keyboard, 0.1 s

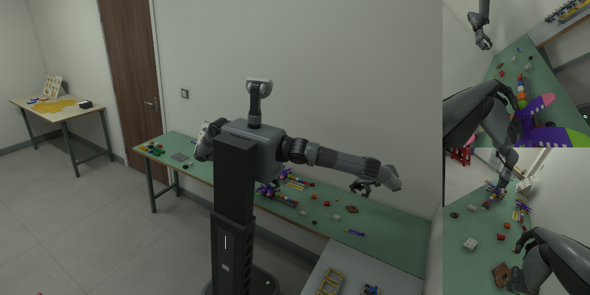R 788 962 1262, 0 100 0, -61 0 80, 14, tips 17 25 107, 26 67 109, 6 44 75, -13 41 67. L 323 1029 1422, 0 100 -1, -94 0 33, 4, tips 17 -31 108, 25 -57 109, 6 -45 64, -13 -42 57. Base. Camera 1889, 0 46 89, 100 0 0

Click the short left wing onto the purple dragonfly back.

L> d1 f2 x4
